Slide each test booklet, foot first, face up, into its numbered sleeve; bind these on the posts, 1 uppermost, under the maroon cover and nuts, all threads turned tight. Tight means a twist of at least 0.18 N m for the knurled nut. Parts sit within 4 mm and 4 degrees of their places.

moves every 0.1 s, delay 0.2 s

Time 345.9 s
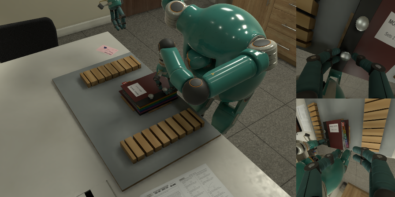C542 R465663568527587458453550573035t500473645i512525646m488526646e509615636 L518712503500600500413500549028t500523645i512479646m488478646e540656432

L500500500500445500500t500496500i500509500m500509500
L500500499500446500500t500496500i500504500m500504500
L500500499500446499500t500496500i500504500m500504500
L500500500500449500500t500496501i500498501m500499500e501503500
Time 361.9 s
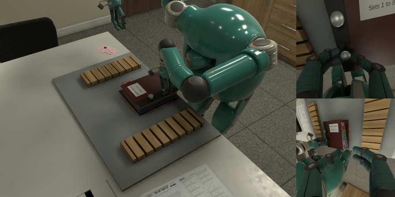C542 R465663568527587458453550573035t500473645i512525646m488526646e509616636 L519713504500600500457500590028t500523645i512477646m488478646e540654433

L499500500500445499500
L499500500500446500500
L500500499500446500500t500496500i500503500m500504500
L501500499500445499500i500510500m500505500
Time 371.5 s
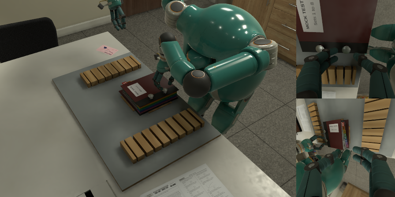C542 R465663568527587458453550573035t500473645i512525646m488526646e509616636 L518703502500600500585501553041t500529646i512472647m488472646e540647432

L498470466
L498471462
L498472462
L498475466
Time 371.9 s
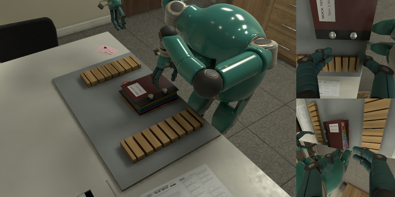C542 R465663568527587458453550573035t500473645i512525646m488526646e509616636 L518690489499600500585500553068t500543646i512458647m488458646e547639423

L498480472
L499486480
L500491488
L500496495
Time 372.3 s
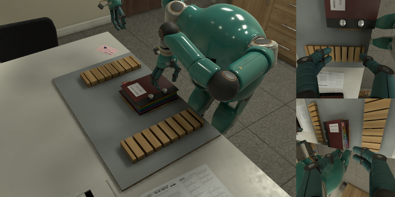C542 R465663568527587458453550573035t500473645i512525646m488526646e509616636 L517680476500600500585500553069t500544646i512457647m488457646e556634414

hold
hold
hold
hold
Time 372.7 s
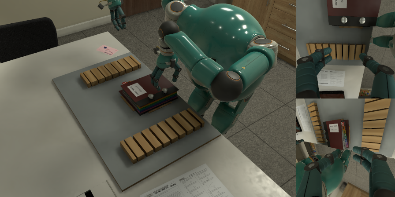C542 R465663568527587458453550573035t500473645i512525646m488526646e509616636 L518678473500600500585500553069t500544646i512457647m488457646e558633413

hold
hold
hold
hold
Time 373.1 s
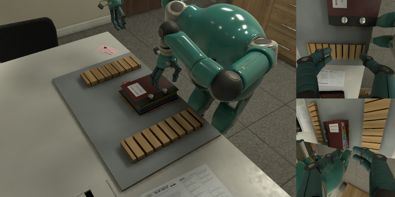C542 R465663568527587458453550573035t500473645i512525646m488526646e509616636 L518678473500600500585500553069t500544646i512457647m488457646e558633413

hold
hold
hold
hold
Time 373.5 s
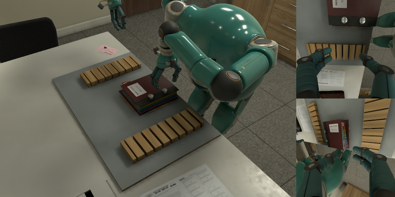C542 R465663568527587458453550573035t500473645i512525646m488526646e509616636 L518678473500600500585500553069t500544646i512457647m488457646e558633413

done
